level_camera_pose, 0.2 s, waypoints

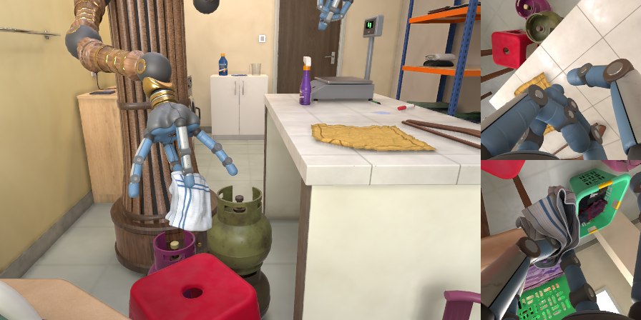R -118 265 673, 31 81 -50, 43 -59 -68, 0, tips 0 -10 182, 115 0 177, 0 9 183, -116 0 177. L 305 -94 1291, -34 94 -6, -2 6 100, 12, tips 0 25 175, -26 0 111, 0 -7 177, 16 0 142. Camera 1072, 0 31 95, 100 0 0
R470566418531581450543441432000t500500500i500500500m500500500r500500500 L576476573466594494498506600012t500500500i500500500m500500500r500500500

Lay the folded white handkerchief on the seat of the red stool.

Rt500530480m500456470 L576476573466594494498506600013i500500503m499500500r506500492
